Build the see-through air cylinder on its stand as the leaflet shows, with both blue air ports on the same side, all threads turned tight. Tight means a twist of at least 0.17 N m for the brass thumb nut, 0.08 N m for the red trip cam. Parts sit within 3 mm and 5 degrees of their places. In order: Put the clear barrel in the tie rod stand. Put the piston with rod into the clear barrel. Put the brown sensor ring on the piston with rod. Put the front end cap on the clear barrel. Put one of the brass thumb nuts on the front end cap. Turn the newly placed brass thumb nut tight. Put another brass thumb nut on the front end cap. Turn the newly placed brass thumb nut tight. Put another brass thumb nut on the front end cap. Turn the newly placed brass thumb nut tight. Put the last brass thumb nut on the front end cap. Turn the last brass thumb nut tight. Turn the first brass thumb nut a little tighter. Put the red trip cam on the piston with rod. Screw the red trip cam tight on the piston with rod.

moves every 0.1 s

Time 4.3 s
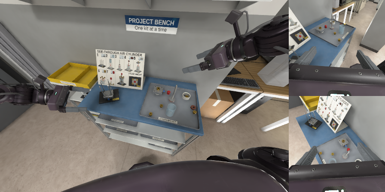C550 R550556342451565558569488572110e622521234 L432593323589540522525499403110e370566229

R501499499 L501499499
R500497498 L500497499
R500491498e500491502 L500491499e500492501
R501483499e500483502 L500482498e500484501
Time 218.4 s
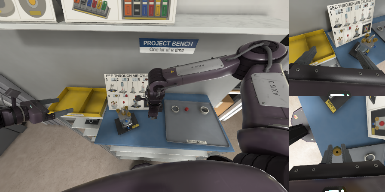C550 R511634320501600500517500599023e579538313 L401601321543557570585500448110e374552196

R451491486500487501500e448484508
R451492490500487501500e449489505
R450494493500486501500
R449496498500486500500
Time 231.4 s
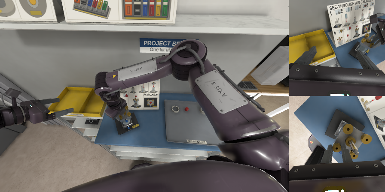C550 R464635320500600500564500577023e533539314 L401601321543557570585500448110e375552196

R501500500500554500500e497504500
R501500500501554500500e497500499
R501500500501555500500e499502500
R501500500501555500500e499502500
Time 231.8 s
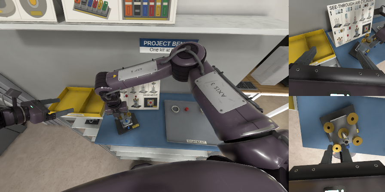C550 R464636320500600500600500505023e534540315 L401601321543557570585500448110e375552196

R502500500501555500500e497500499
R502500500500555500500e497500499
R502500500500555500500e497499499
R502500500501555500500e497500499
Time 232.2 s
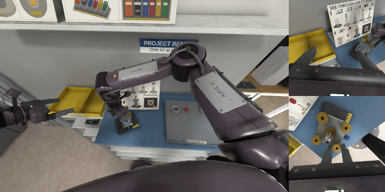C550 R464636320500600500570500429023e534540315 L402601321543557570585500448110e375552196

R502500500501554500500e497501499
R502500500500554500500e497500499
R502500500500555500500e499502500
R502500500501555500500e497501499
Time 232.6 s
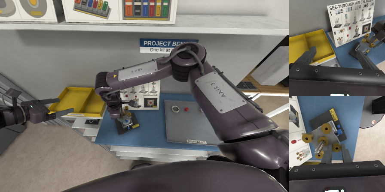C550 R464636320500600500494500400023e534540315 L402601321543557570585500448110e375552196

R502500500500555500500e497500499
R502500499500555500500e497500499
R502500499501551500510
R502500499500531500507
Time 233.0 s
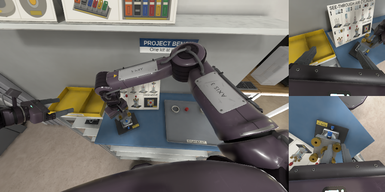C550 R464636320500600500423500436023e534541315 L402601321543557570585500448110e375552196

R502500499500511500500
hold
hold
hold
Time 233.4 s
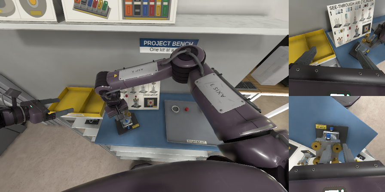C550 R464636320500600500417500444030e534542315 L402601321543557570585500448110e375552196

R501499499500496500500
R501499499500476500500e495491497
R501499499500456500500
R501499499500447500500
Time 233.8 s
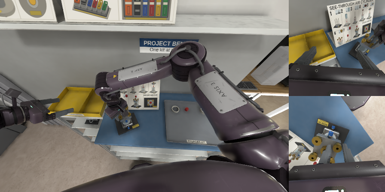C550 R464636320500600500442500419030e533539314 L402601321543557570585500448110e375552196

R501499498500445500500e492485494
R502499499500445500500
R502499499500446500500
R501499499500446500500e491483491
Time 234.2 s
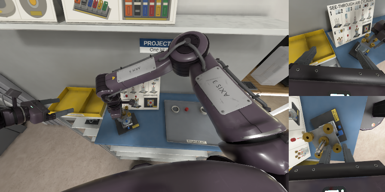C550 R464636320500600500521500402030e531532312 L402601321543557570585500448110e375552196

R501499499500445500500
R502499499500445500500
R502499499500446500500e494492494
R502499500500446500500e496499498
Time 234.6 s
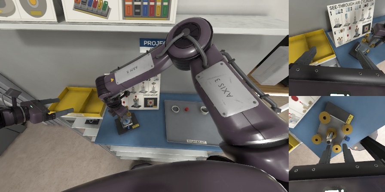C550 R464636320500600500587500451030e528525308 L402601321543557570585500448110e375552196

R501500500500445500500e497500499
R501500499499445500500e497500499
R501499499499446500500e497501499
R501499499500446500500e499502500
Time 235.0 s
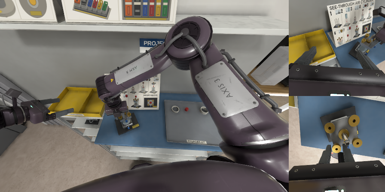C550 R464636320501600499595500531030e527525308 L402601321543557570585500448110e375552196

R501499499500445500500e498501499
R502499498500445500500e498500499
R502499499500445501500e499501500
R501499499500446500500e499501500
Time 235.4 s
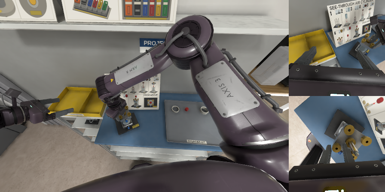C550 R464636320500600500540500592030e528525308 L402601321543557570585500448110e375552196

R501500499500446500500e497501499
R501500499499445500500e497500499
R502499499500445500500e498501500
R501499499500445500500e498501500
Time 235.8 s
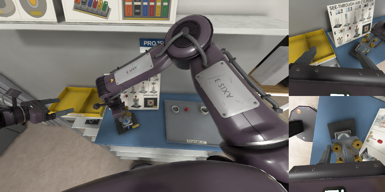C550 R464636320500600500459500591030e528525308 L402601321543557570585500448110e375552196

R502499499500445500470e498502500
R502499499500445500500e499502500
R501499499500450500500
R501499499500469500500
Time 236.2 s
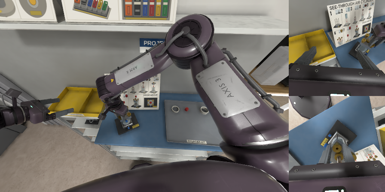C550 R464636320500600500406500533030e527524307 L402601321543557570585500448110e375552196

R501499499500489500500
hold
hold
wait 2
R502500499500523500500
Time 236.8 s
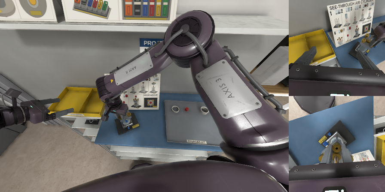C550 R464636320500600500403500524023e527523306 L402601321543557570585500448110e375552196

R502500499500546500500
R501500499500554500500
R501500499500555500500
R501500499500555501500
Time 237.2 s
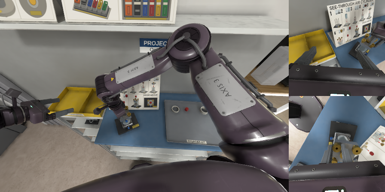C550 R464636320501600500446500584023e530530310 L402601321543557570585500448110e375552196

R501500499500555501500
R501500499500555500500
R501500499500554500500
R501500500501554501500
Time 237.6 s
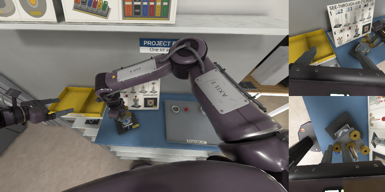C550 R464636320501600500527500596023e532537314 L401601321543557570585500448110e375552196

R501500500501555501500e501508502
R501500500500555500500e498504500
R501500500500554500500e496502499
R501500500501555500500e497500499
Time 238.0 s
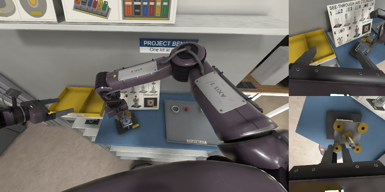C550 R464636320500600499589500545023e533540315 L401601321543557570585500448110e375552196

R501500500501555500500e498503500
R501500500501555500500e497500499
R502500500501555500500e497500499
R502500500500554500500e497500499
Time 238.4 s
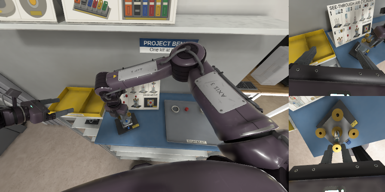C550 R464636320500600500593500463023e533540315 L401601321543557570585500448110e375552196

R502500500500555500500e497499499
R502500500501555500500e496501499
R502500500501555500500e496502499
R502500500500555500500e496502499
